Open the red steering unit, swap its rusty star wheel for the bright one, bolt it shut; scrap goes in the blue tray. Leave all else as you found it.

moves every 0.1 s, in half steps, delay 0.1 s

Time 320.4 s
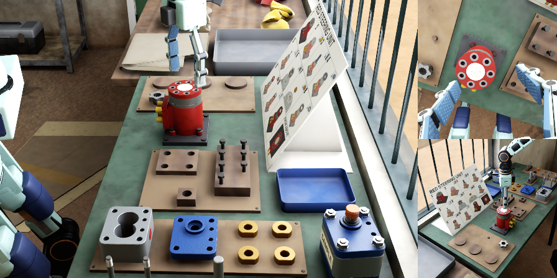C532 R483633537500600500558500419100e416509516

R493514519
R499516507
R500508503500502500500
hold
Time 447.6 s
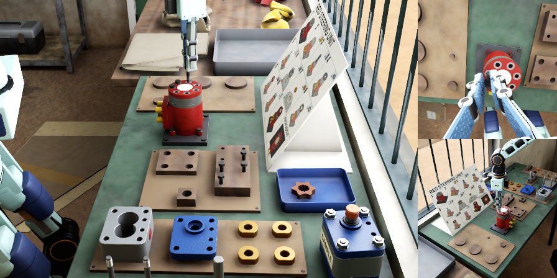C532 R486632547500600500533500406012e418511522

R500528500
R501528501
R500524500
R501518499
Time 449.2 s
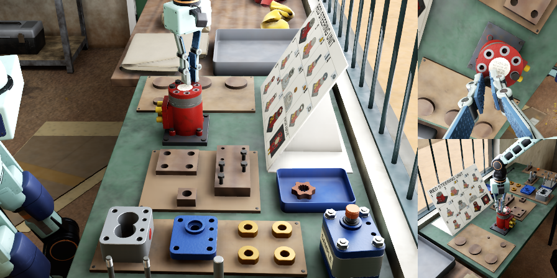C532 R485640545500600500425500434013e418514531

R504502504500406500500
R503500506500386500500
R503500506501382499500
R502498507501382499500
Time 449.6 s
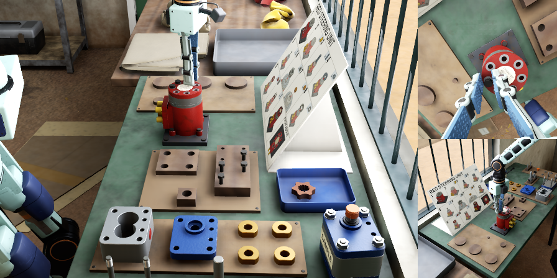C532 R486640547500600500505500400019e421514526

R499498507500384500500
R497500506500384500500
R496500504500382500500
R494500503501382499500
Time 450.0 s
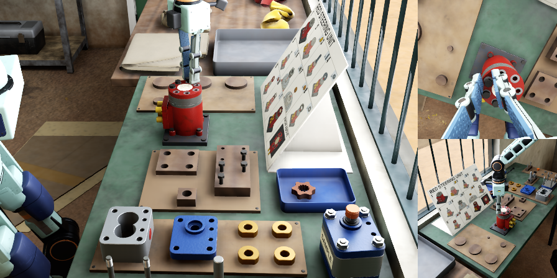C532 R485640548500600500574500433019e423514520

R494500503501398499489e504498482
R500500500500480500500
R504500498499568501500
R507500496500612500500
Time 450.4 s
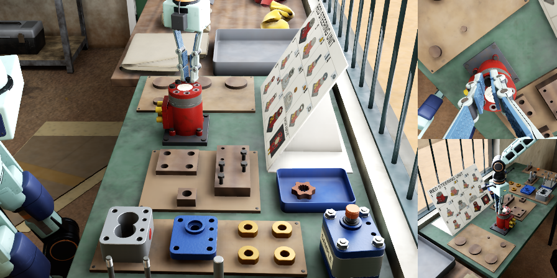C532 R485640548500600500584500446012e423514519

R507500496500618500500
R505500494500618500495
R503500494500622500500
R503500494499620499500
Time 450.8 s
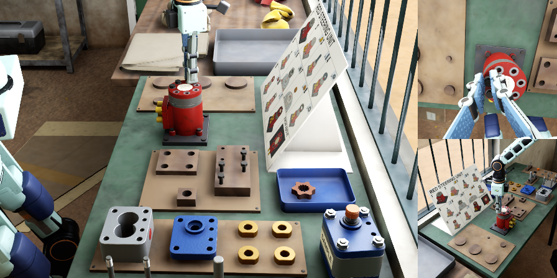C532 R486640546500600501498501400012e421514525

R500500494499620501500
R500500494499616501500
R498500496499610501500
R499500499499566499500
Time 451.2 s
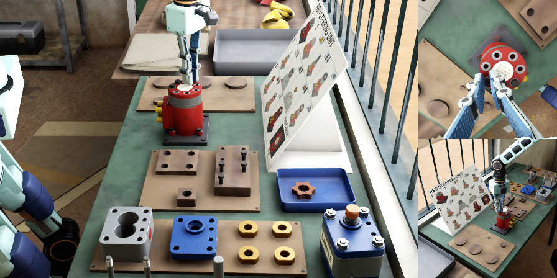C532 R485640545500600501430500428012e418514530

R500500500499514499510
R503500503500454500507
R504500504500406500500
R503500506500386500500
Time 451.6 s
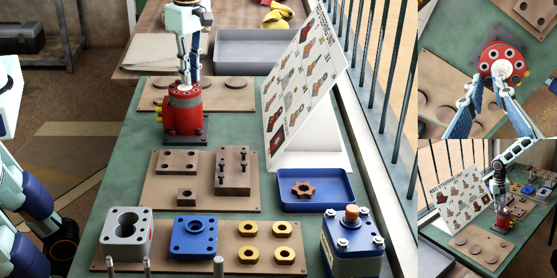C532 R486640546500600500461500408019e419514529

R502500507500382500500
R500500506501382499500
R499500504501382499500
R496498504500382500500
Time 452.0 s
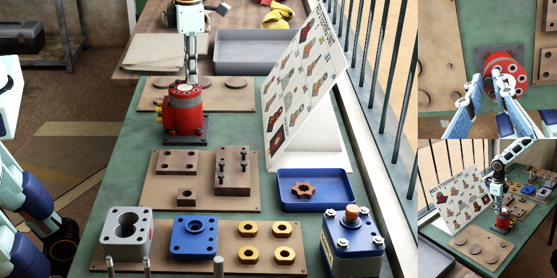C532 R486640547500600500538500408019e422514523

R495500506500384500500
R496500504500382500500
R496500502500398500490
R500500500500480500500
